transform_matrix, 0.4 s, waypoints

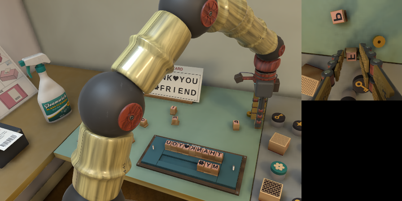R 511 -446 38, -1 0 -100, 99 -17 -1, 33. Base. Camera -248 -199 675, 81 14 -57, 10 -99 -11
matrix: 0.171 0.985 -0.006 0.511 0.985 -0.171 0.000 -0.446 -0.001 -0.006 -1.000 0.038; gripper: 0.033
base: 0.000 0.000 0.000

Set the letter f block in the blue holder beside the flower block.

matrix: 0.172 0.985 -0.005 0.512 0.985 -0.172 0.004 -0.446 0.003 -0.005 -1.000 0.039; gripper: 0.019
